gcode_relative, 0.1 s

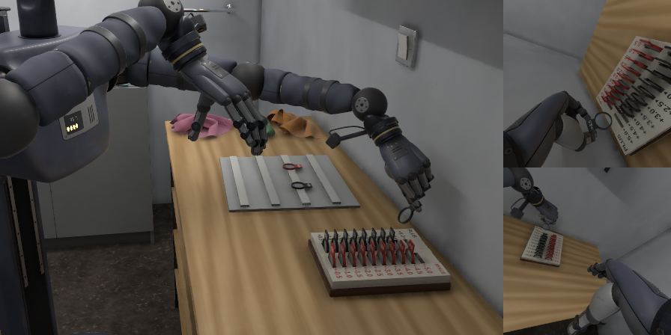R 496 -120 313, 0 0 -100, 100 0 0, 96, tips 15 -12 123, 21 106 124, 4 106 125, -13 107 122, -28 104 102. L 805 149 128, 44 19 -88, -43 90 -2, 9, tips 16 -30 124, 15 -62 125, 7 -44 65, -10 -42 58, -22 -41 52. Base. Camera 803 -914 627, -29 87 -39, 95 32 3

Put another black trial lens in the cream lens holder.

T2 G91 G1 X1.4 Y-0.2 Z-5.9 A0.0 B0.0 C0.0 S0.0
